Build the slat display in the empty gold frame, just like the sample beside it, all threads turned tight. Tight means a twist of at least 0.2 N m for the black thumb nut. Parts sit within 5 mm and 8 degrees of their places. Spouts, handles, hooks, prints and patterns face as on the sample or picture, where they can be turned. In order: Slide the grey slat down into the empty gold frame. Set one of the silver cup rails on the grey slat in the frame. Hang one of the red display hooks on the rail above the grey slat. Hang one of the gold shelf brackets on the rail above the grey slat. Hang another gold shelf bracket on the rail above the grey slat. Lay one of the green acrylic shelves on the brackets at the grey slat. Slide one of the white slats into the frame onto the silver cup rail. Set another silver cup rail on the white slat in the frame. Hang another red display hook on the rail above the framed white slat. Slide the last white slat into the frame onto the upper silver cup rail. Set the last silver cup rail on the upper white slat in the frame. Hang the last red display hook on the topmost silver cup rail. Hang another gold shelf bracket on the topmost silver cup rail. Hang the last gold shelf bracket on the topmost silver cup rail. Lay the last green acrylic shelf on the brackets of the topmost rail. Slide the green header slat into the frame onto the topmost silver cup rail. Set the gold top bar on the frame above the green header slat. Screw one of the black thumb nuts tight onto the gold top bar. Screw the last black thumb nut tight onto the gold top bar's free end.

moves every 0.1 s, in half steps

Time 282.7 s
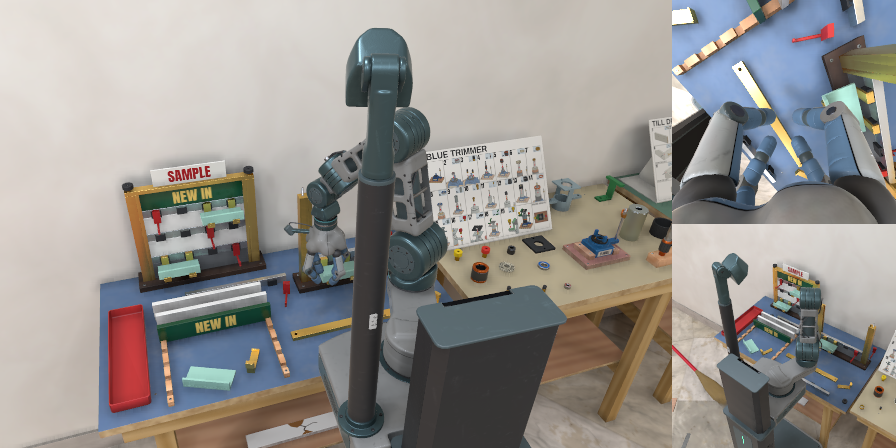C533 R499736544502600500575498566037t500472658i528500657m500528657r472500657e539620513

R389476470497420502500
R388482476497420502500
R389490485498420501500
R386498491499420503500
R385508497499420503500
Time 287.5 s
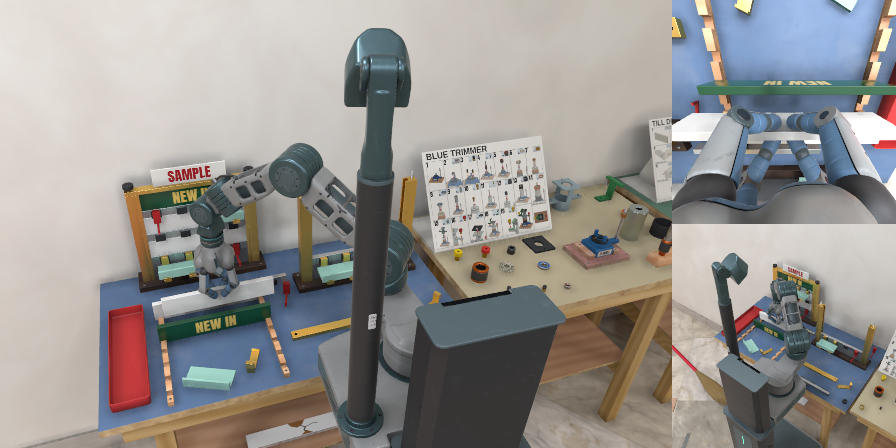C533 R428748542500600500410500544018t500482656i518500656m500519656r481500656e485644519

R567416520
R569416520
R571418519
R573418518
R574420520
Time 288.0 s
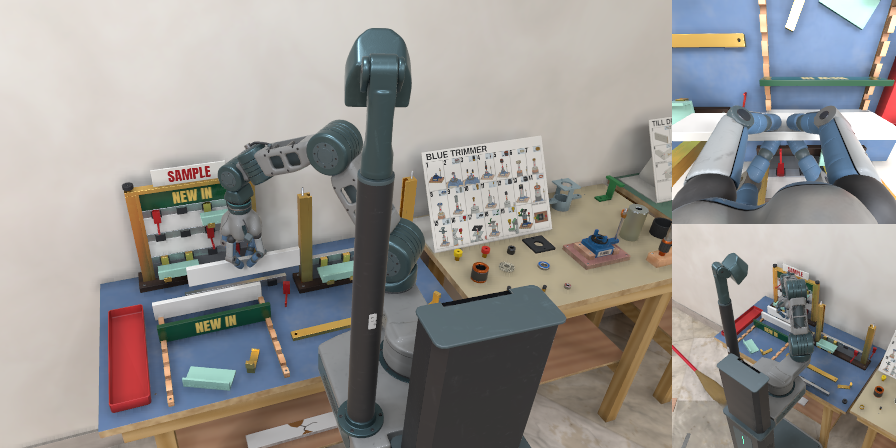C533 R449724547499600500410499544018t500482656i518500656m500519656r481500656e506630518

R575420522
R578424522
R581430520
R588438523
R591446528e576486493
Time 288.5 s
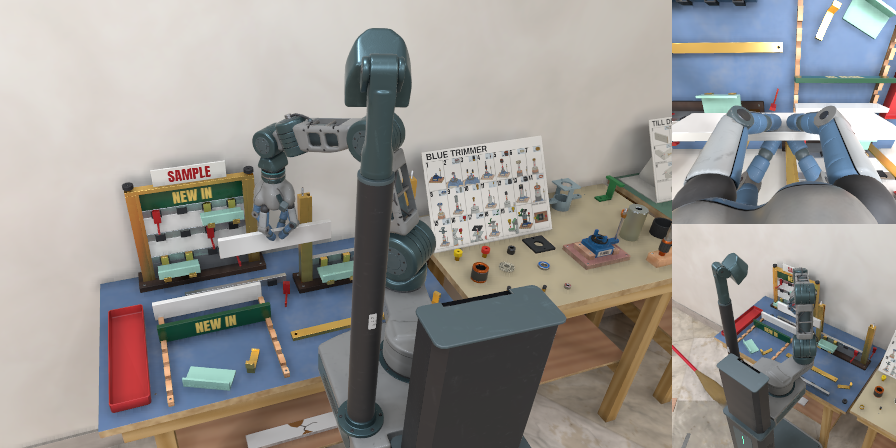C533 R468707552499600500410499544018t500482656i518500656m500519656r481500656e527621514

R592452534
R592454541
R588456546
R586458550
R588458553
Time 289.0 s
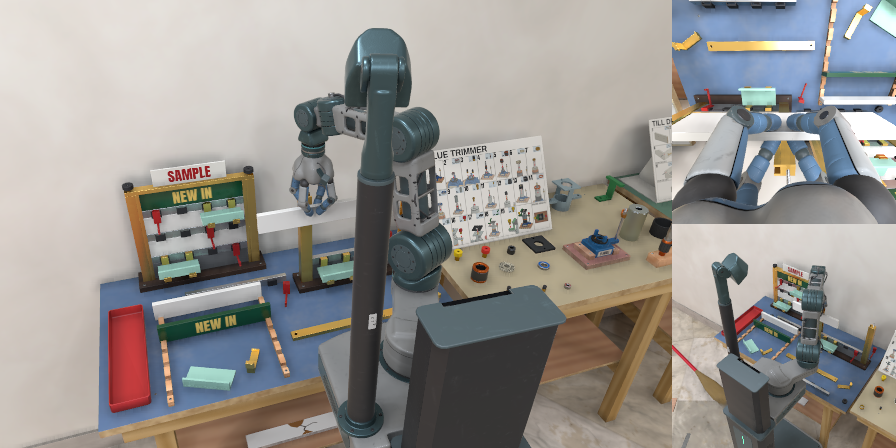C533 R495694565500600500410500544018t500482656i518500656m500519656r481500656e543619513

R586458555m499465475
R584458556
R582460559
R579464562
R572468566
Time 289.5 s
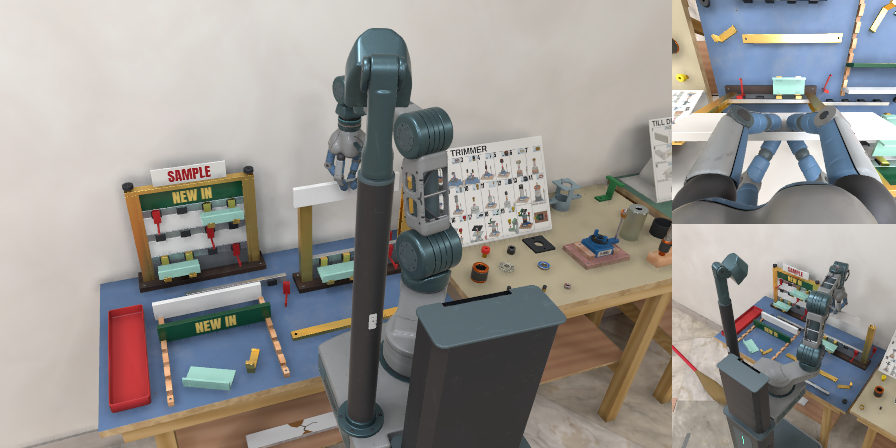C533 R517684580500600500410500544018t500482656i518500656m500519656r481500656e551620516

R558476565
R538488564
R517498550
R501504532t500521487m499465474r534499475
R495502515
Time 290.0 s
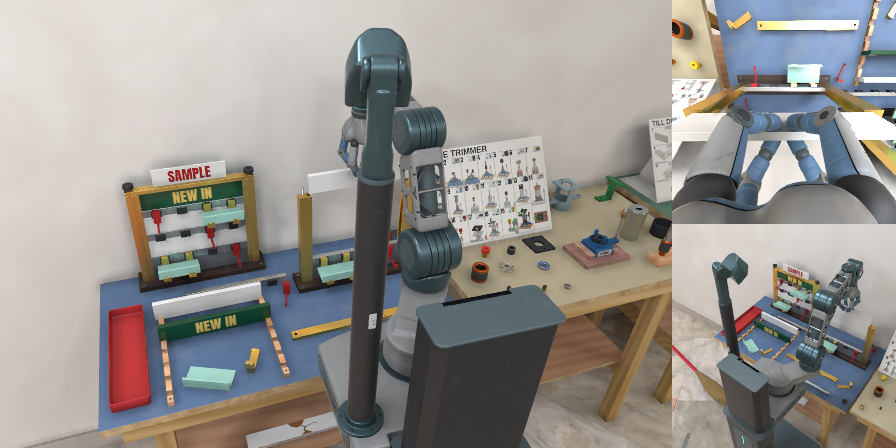C533 R524682593500600499410500544018t500482656i518500656m500519656r481500656e550623526

R497500507
R499500503
Rt500521488i468499477m499465474r534499475
Ri468499477m499465474r534499475
Ri468499477m499465474r534499475
Ri468499477m499465474r534499475
Ri468499477m499465474r534499475
Ri468499477m499465474r534499475
R500500500i468499477m499465474r534499475
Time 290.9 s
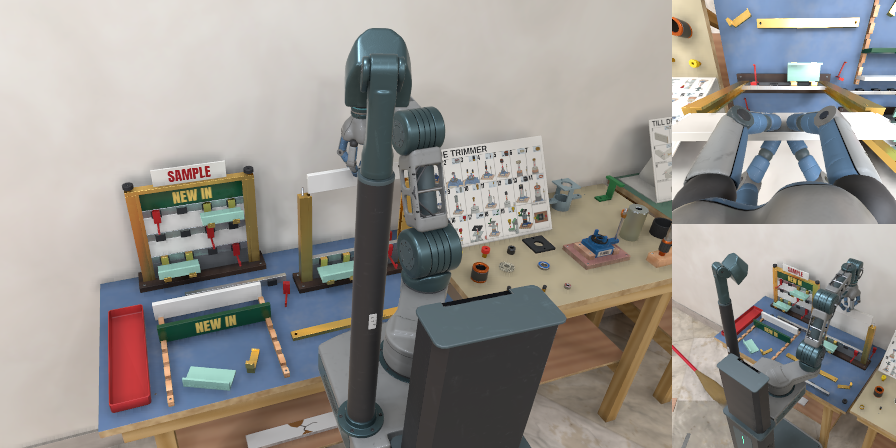C533 R524682594500600500410500544018t500482656i518500656m500519656r481500656e550623527

R500504500i468499477m499465474r534499475
R500508500i468499477m498465474r534499475
R500510500i468499477m498465474r534499475
R500508500i468499477m498465474r534499475
R500508500i468499477m498465474r534499475
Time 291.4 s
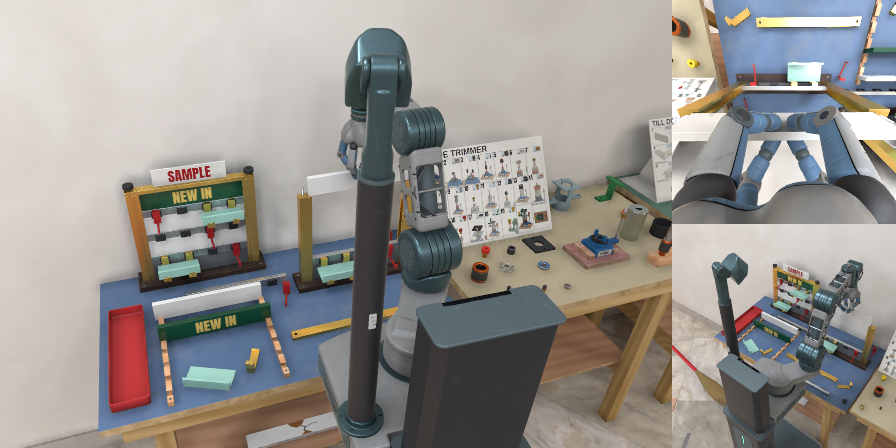C533 R524684594500600500410500544018t500482656i518500656m500519656r481500656e550623527

R500510500i468499477m498465474r534499475
R499510498i468499477m498465474r534499475
R499510498i468499477m498465474r534499475
R500508500i468499477m498465474r534499475
R500506500i468499477m498465474r534499475
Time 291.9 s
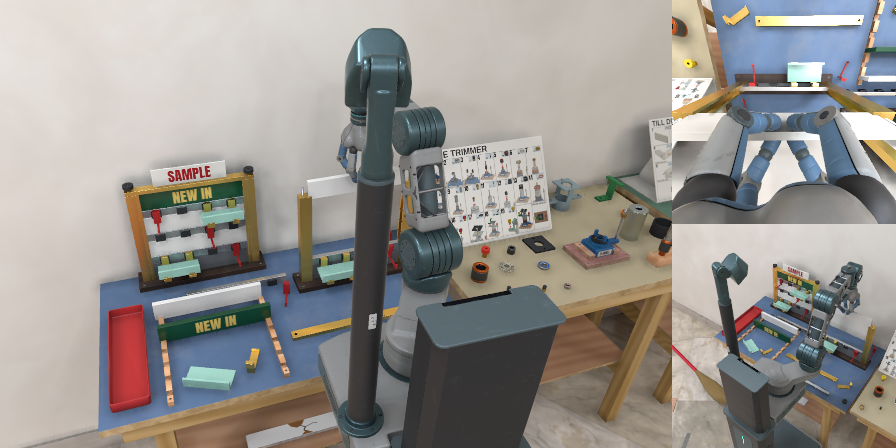C533 R524687594500600500410500544018t500482656i518500656m500519656r481500656e550623527

Ri468499477m498465474r534499475
Ri468499477m498465474r534499475
Ri468499477m498465474r534499475
Ri468499477m498465474r534499475
R502504499i468499477m498465474r534499475
R502514499i468499477m498465474r534499475
R500530500t500520489i468499477m498465474r534499475
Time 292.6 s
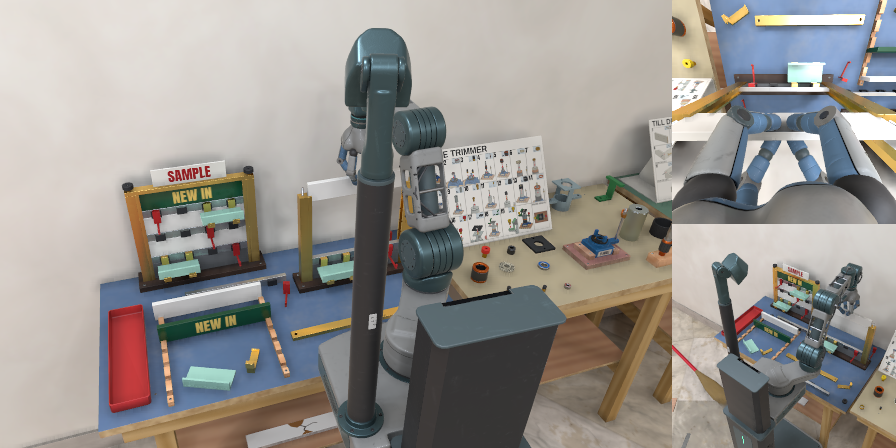C533 R524690594500600500410500544018t500482656i518500656m500519656r481500656e550623527

R500546500i468499477m498465474r534499475
R500560500i468498477m498465474r534499475
R500572500i468498477m498465474r534498475
R500582500i468498477m498465474r534498475e504512514
R500586500i468498477m498465474r534498475
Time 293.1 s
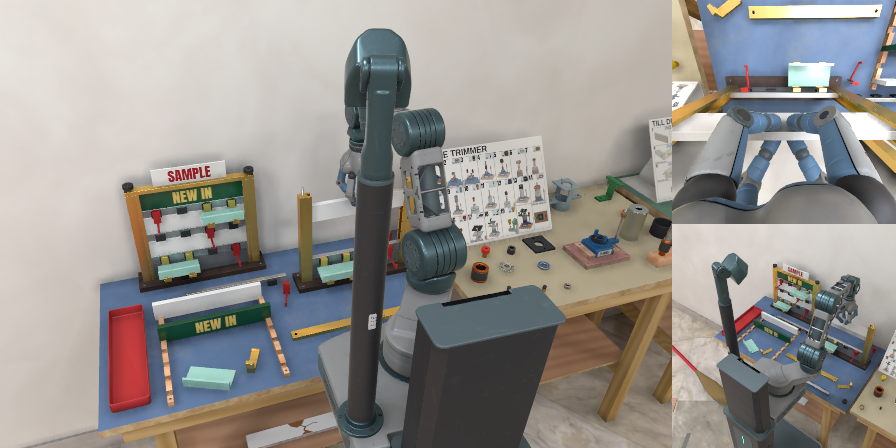C533 R523709594500600500410500544018t500482656i518500656m500519656r481500656e550625529

R502588499i468498477m498465474r534498475
R500588500i468498477m498465474r535498475
R500586500i468498477m498465474r535498475
R502578499i468498477m498465474r535498475
R500564500i468498477m498465474r535498475
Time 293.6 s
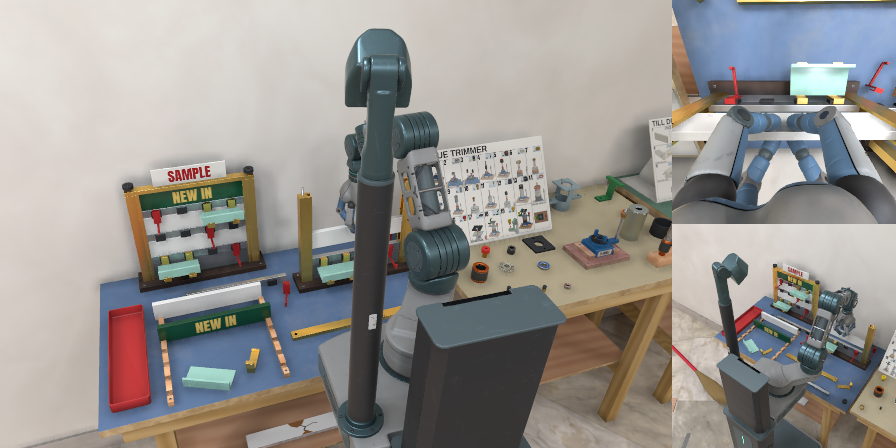C533 R524730594500600500410500544018t500482656i518500656m500519656r481500656e548630536

R499548498i468498477m498465474r535498475
R500532500i468498477m498465474r535498475
R500520500i468498477m498465474r535498475
R500508500i468498477m498465474r535498475
R500502500i468498477m498465474r535498475
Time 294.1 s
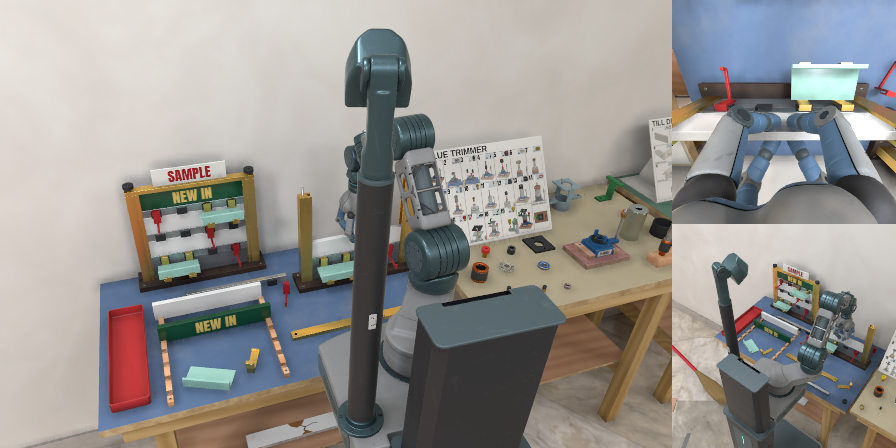C533 R524738594500600500410500544018t500482656i518500656m500519656r481500656e547632539

Ri468498477m498465474r535498475
Ri468498477m498465474r535498475
Ri468498477m498465474r535498475
Rt500512494i481499489m499479487r521499488
Rt500501499i498500499m500498499r502500499
Rt500498500i502500500m500502500r498500500
Rt500496500i504500500m500504500r496500500
Rt500493500i507500500m500507500r493500500
Rt500491501i509500501m500508501r491500501
Rt500492501i508500501m500508501
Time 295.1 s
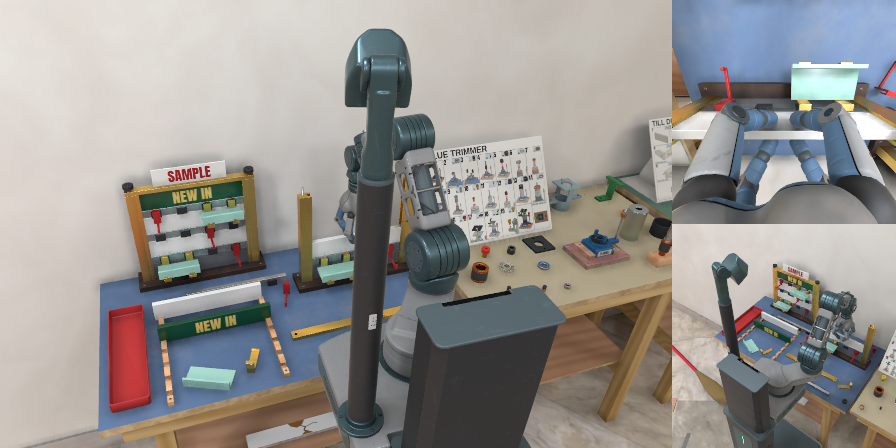C533 R524738594500600500410500544030t500476656i524500656m500525656r475500656e547632539

Rt500496501i504500501m500504501r497500501
Rm500501500
hold
hold
R500486500
R500468500500504500500
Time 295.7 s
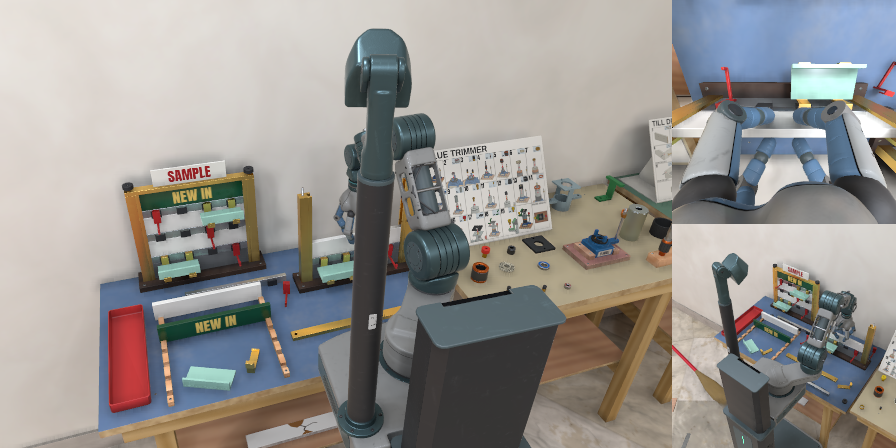C533 R524736594500600500410500544041t500470657i530500657m500530657r471500657e547632538

R502452496500518500500
R508448490500534500500t500495500i505500500m500505500r494500500
R519460478500554500500
R532478464500572500500i505500500r495500500
R540494454498580501500
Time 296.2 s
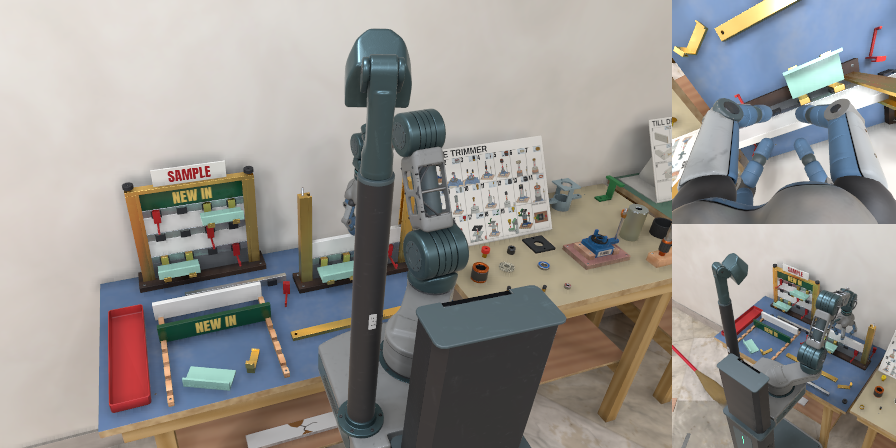C533 R528726588500600501439499580050t500465657i534500657m500534657r465500658e551626530

R542502450498580501500
R542506450497580499500
R544508449499580498500e529484463
R543510447500580500500
R543512445500580500500
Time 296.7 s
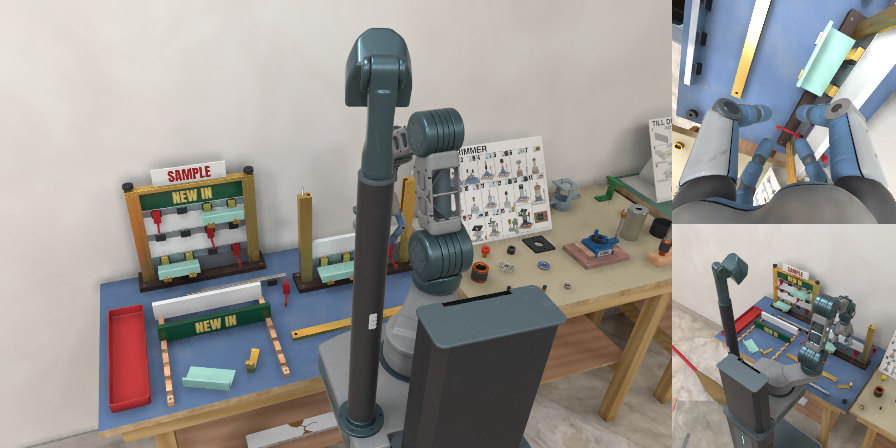C533 R540728574500600501509499600051t500465657i535500657m500535657r465500658e558621520

R539516442498580501500
R534522438498580501500
R531526436500580500500
R524530433500580500500e514494465
R517532433500574500500e521498473
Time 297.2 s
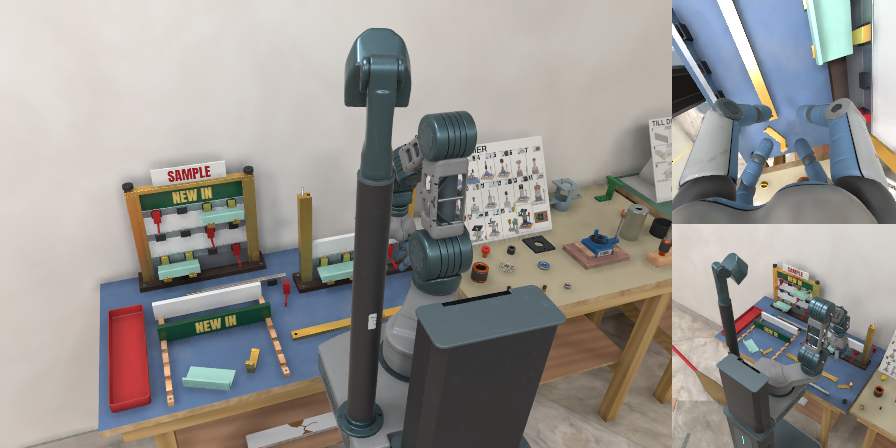C533 R548735557500600501574500567051t500465657i535500657m500535657r465500658e562618509

R513532435498566501500e528500480
R507534436498562501500e535504488
R504538434498562501500e533508493
R500542429500562500500e522510491
R496548422500564500500e510514489
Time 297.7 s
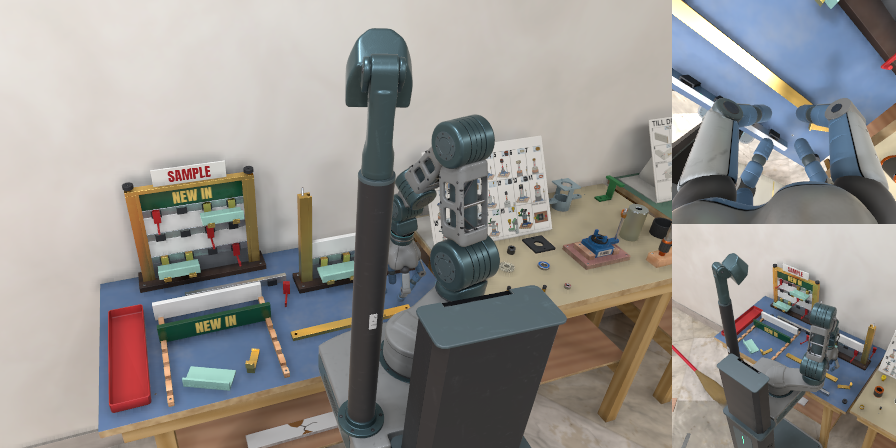C533 R549746539500600501599500515051t500465657i535500657m500535657r465500658e569619506

R493552417498568501500e500516488
R493548422499564503500e490518485
R492542432501556502500e484520482
R494534445500544500500e482518486
R495526458498534501500e487516487
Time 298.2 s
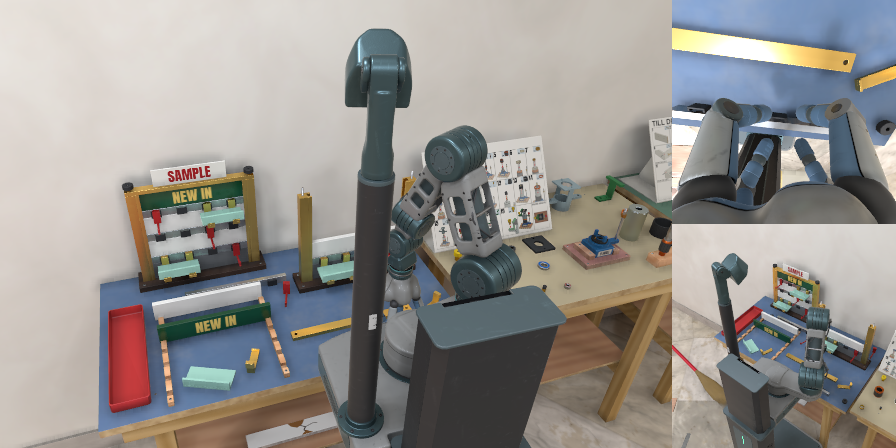C533 R548757522501600501595500468051t500465657i535500657m500535657r465500658e566624502

R496518472498524501500e490512492
R498510482498514501500e497506492
R499506491500506500500e499502494
R501502497500504500500e501504494
Re502502496
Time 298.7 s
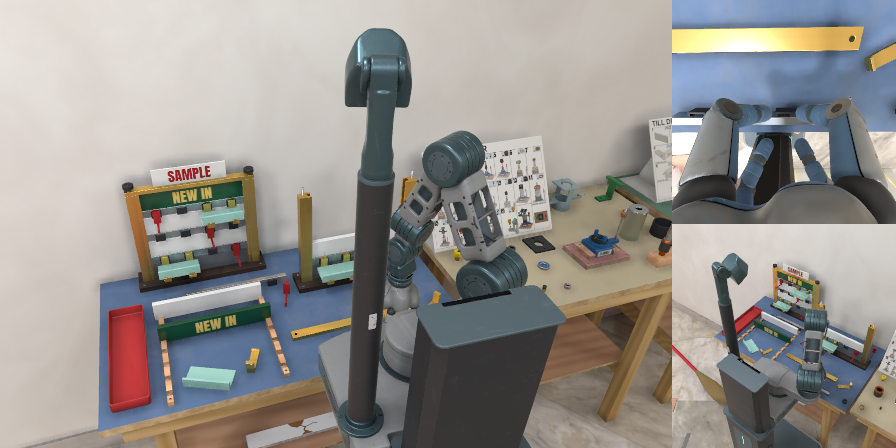C533 R547760518500600500589500455051t500465657i535500657m500535657r465500658e565626500

hold
hold
R500514500e493512504
R499530498e485526507
R500540500e483530511
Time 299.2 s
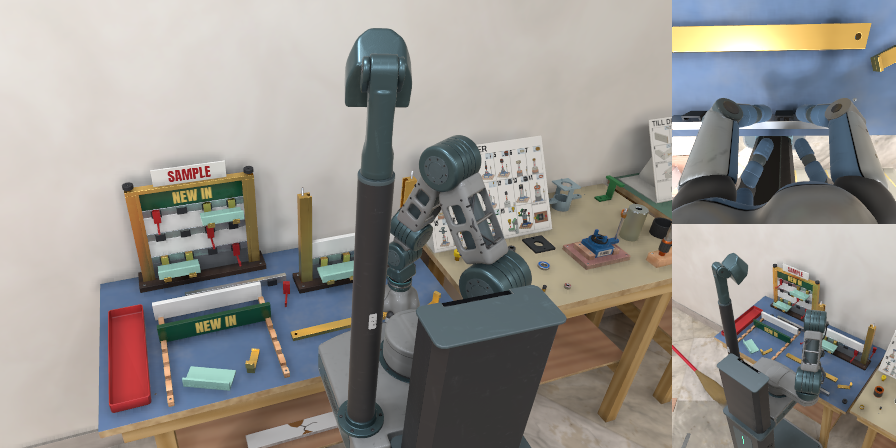C533 R547764518500600500589500455051t500465657i535500657m500535657r465500658e563629501

R500542500e481536514
R500534500
R500524500
R500512500
hold
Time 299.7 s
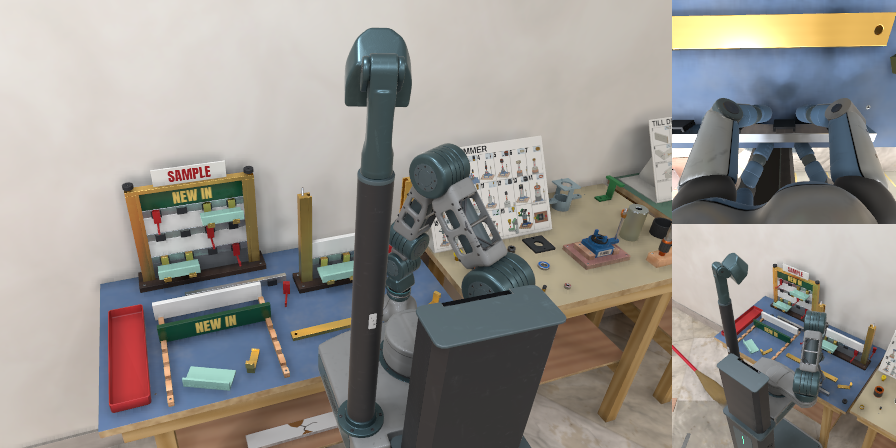C533 R547771518500600500589500455051t500465657i535500657m500535657r465500658e560635504

hold
Rt500506500i494500500m500495500r506500500
Rt500512500i488500500m500489500r512500500
Rm500489500r512500500
Rt500503499i495500498m500495498r505500498
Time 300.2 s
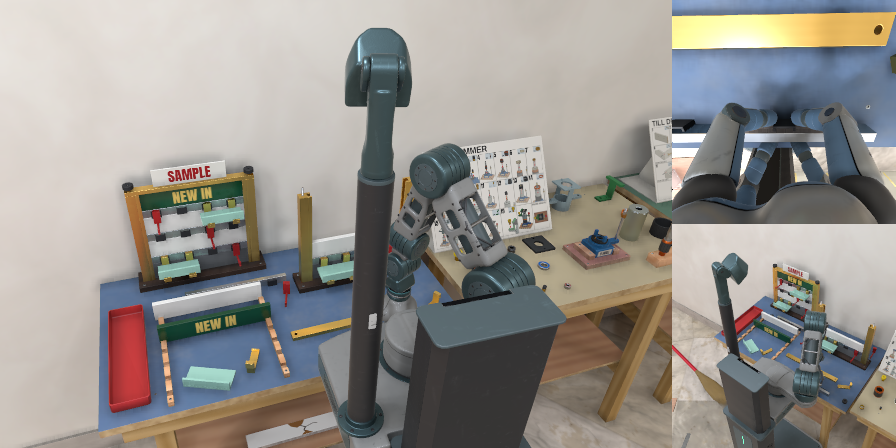C533 R547770518500600500589500455033t500474658i526500658m500526658r474500658e560635504

Rt500510495i483500492m500483492r518500492
Rt500520489i469500482m500469482r531500481
Rt500526485i462500475m500463476r538500475
Rt500524486i463500476m500465478r536500476
Rr535500477
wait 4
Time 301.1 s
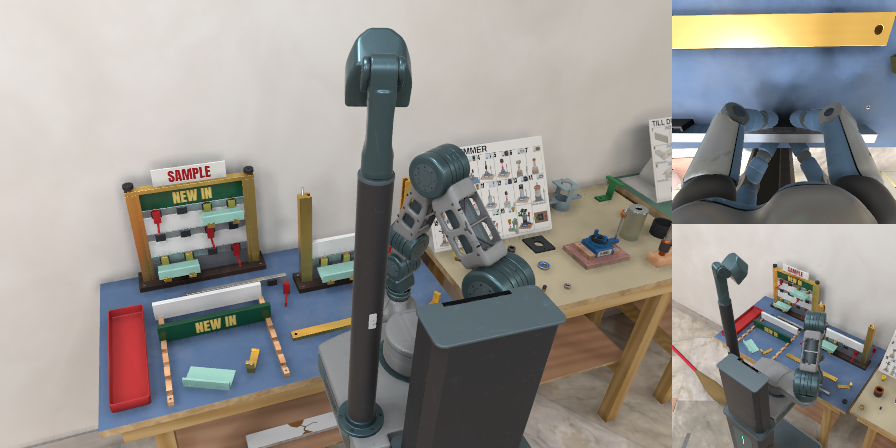C533 R547771518500600500589500455028t500476656i524500656m500523656r477500656e559636504

R498496501
hold
hold
hold
R500484500
R501470502
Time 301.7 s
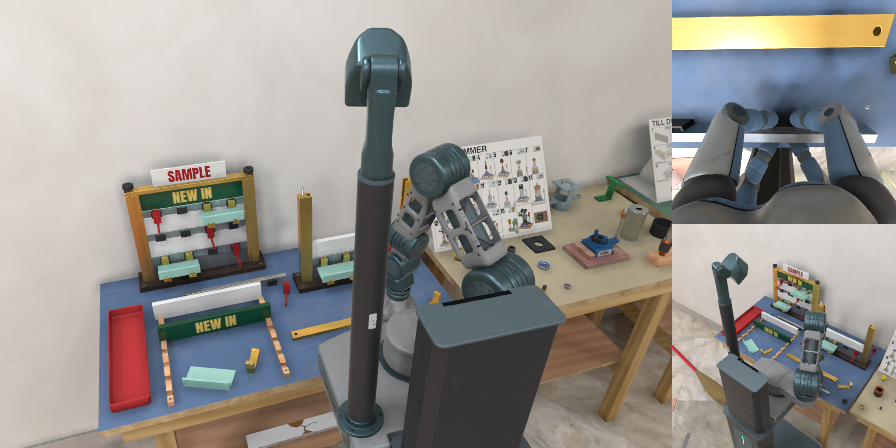C533 R547770518501600500589500455028t500476656i524500656m500523656r477500656e560635503

R496460509500488500500i463499476m501466479r534499478
R492452521500472500500i463499476m501466479r534499478
R487438539498452501500i463499476m501466479r534499478
R484428553498436501500i463499476m501466479r534499478
R481422559500424500500i463499475m501466478r534498477
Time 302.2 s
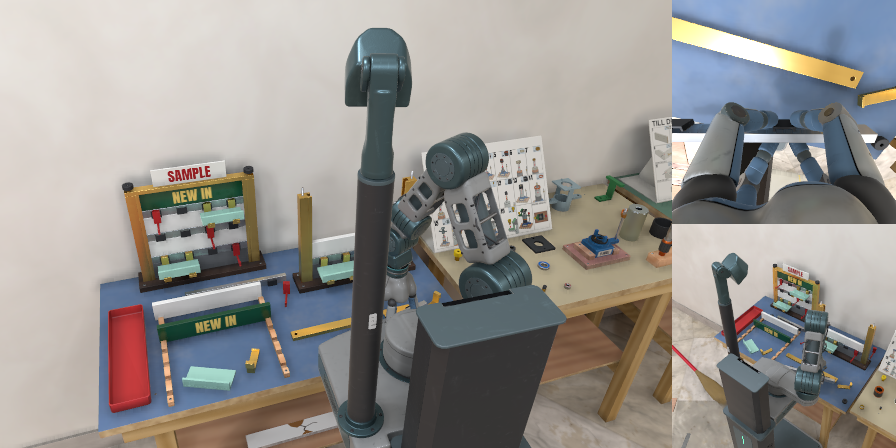C533 R545757524500600500598500480028t500476656i524500656m500523656r477500656e567626499

R480418562500420500500i463498475m501466478r534498477
R480418562500420500500i463498475m501466478r534498477
R478418563498420501500i463498476m501466478r534498478
R478418563500420500500i463498476m501466478r534498478
R478418563500418500500i463498476m501466479r534498478
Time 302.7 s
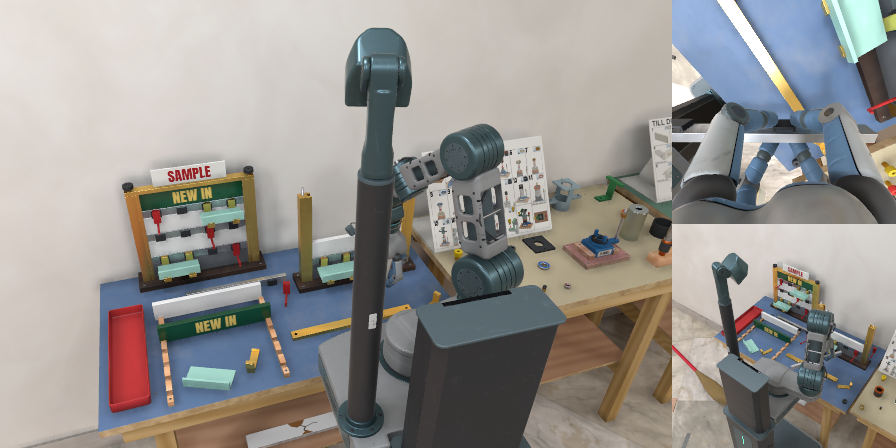C533 R539733542500600500582500557028t500476656i524500656m500523656r477500656e573621498

R478420563500418500500i463498475m501466478r534498477
R479420565500420500500i463498475m502466478r534498477
R479418565500420500500i463498475m502466478r534498477
R478418563499420498500i463498476m502466479r534498478
R477420562499420498500i463498476m502466479r534498478
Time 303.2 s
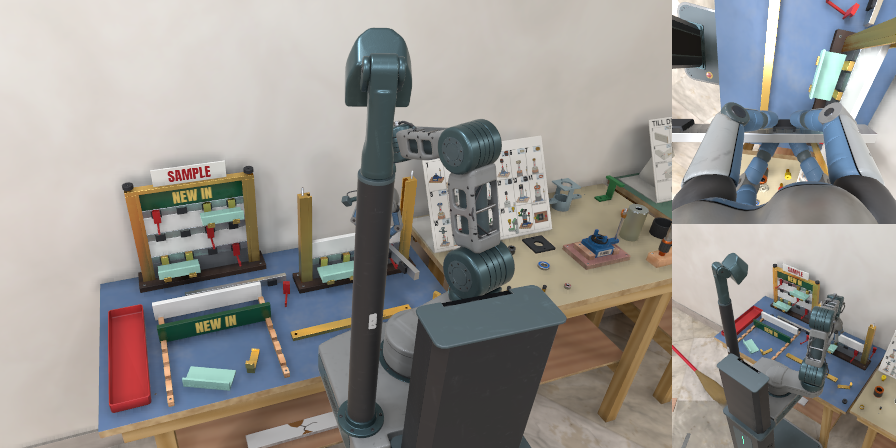C533 R534711559499600500521500598028t500476656i524500656m500523656r477500656e572621503

R477422562500418500500i463498475m502466478r534498477e480512536
R476428563500418500500t500524487i463498475m502466478r534497478e476514541
R472436565502420499500i463498475m502466478r534497478e467516549
R463446566502420499500i463497475m502467478r534497478
R459458563502424499500i463497475m502467479r534497478
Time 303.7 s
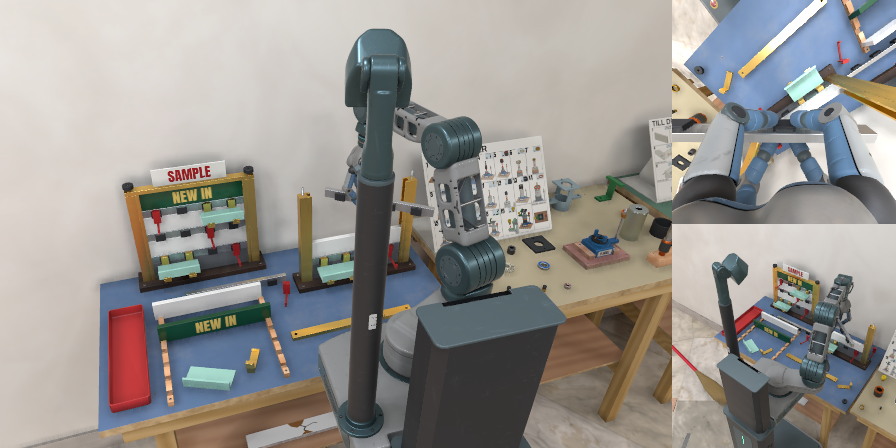C533 R527693577499600500449500586028t500476656i524500656m500523656r477500656e565624515

R461472558502432499500i463497475m502467479r534497478
R461486551500440500500i463497475m502467479r534497478
R464494541500452500500i463497475m502467479r534497478
R472500531502464499500i463497475m502467479r534497478
R481500519502476499500i462497475m502467479r534497478
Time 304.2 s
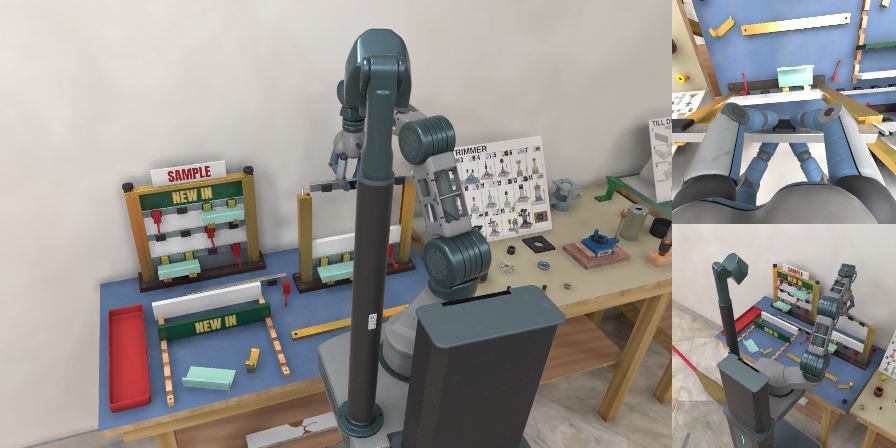C533 R517690589500600499413500550028t500476656i524500656m500523656r477500656e555629528

R488500510502486499500i462497475m502467479r534497478
R494498506i462497475m502467479r534497478
R497498502500498500500i462497475m502467479r534497478
Ri462497475m502467479r534497478
Ri462497474m502467479r534497478
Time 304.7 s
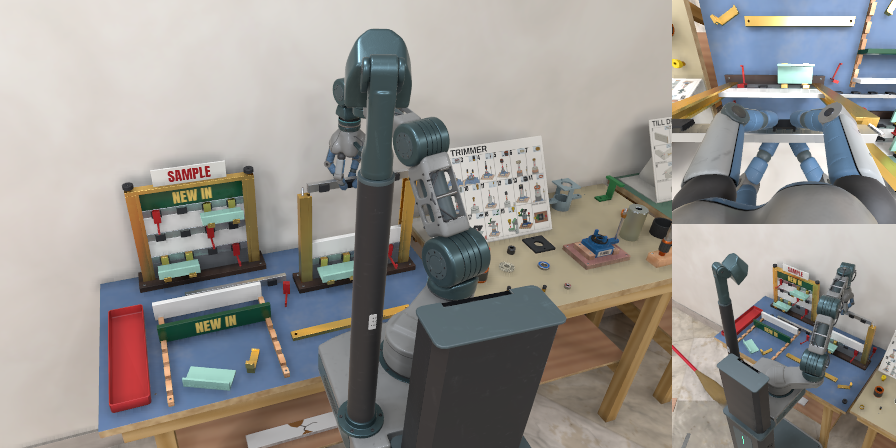C533 R516690591500600499410500543028t500476656i524500656m500523656r477500656e553631529

Ri462497474m502467479r534497478
Ri462497474m502467479r534497478
Ri462497474m502467479r534497478
Ri462497474m502467479r534497478
Ri462497474m502467479r534497478
Ri462497474m502467479r534497478
Ri462497474m502467479r533497478
R502500499i462497474m503467479r533496478
Ri462497474m503467480r533496479
Ri462497474m503467480r533496479
Ri462497474m503468480r533496479
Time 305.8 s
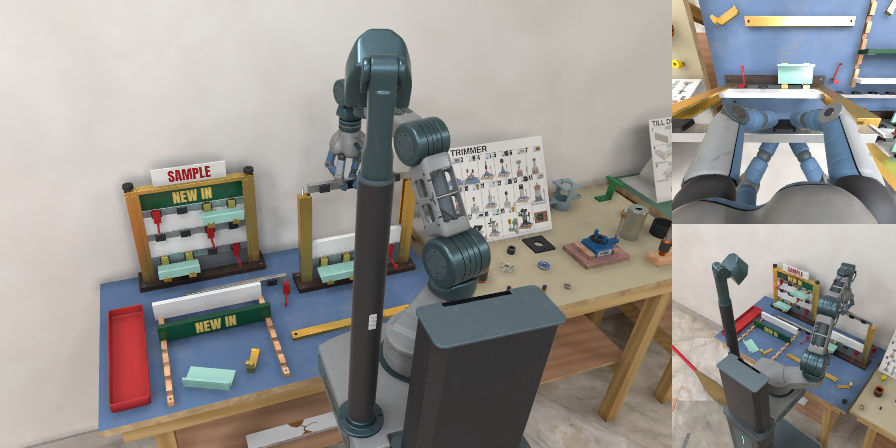C533 R516691591500600499410500544028t500476656i524500656m500523656r477500656e553631529

Ri462497474m503468480r533496479
R499498498i462496474m503468480r533496479
R499502498i462496474m503468480r533496479
R502506499i462496474m503468480r533496479
R502508499i461496474m503468480r533496479
R502508499502500499500i461496473m503468480r533496479
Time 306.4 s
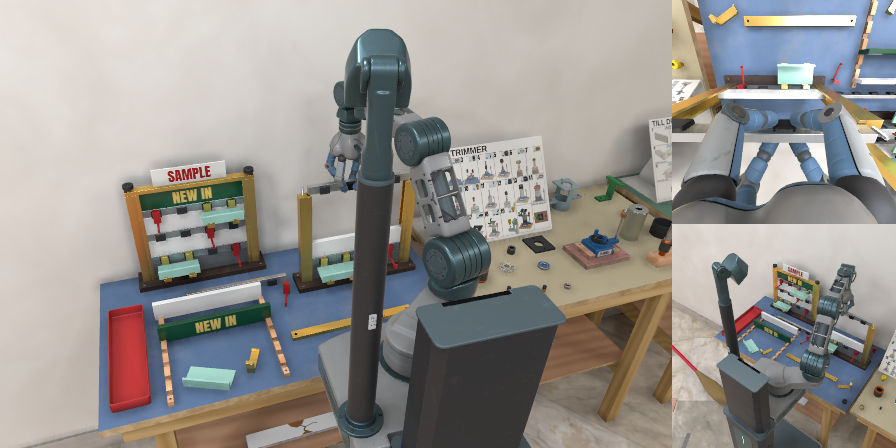C533 R516692591500600499410500544028t500476656i524500656m500523656r477500656e554631529

R500508500t501525486i461496473m503468480r533496479
R499508498i461496473m503468480r533496479
R500510500i461496473m503468480r533496479
R500508500i461496473m503468480r533496479
R499508498t501524487i461496473m503468480r533496479
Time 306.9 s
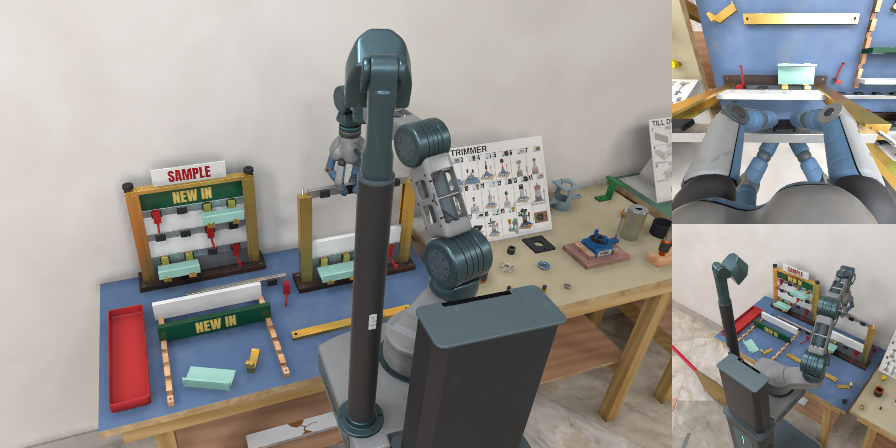C533 R516695591500600500410500544028t500476656i524500656m500523656r477500656e553631529

R499506498i461496473m503468480r533496479
Ri461496473m503468480r533496479
Rt501525486i461496473m503468480r533496479
Ri461496473m503468480r533496479
Ri461496473m503468480r533496479
R500504500t501524487i461496473m503468480r533496479
R502516499i461496473m503468480r533496479
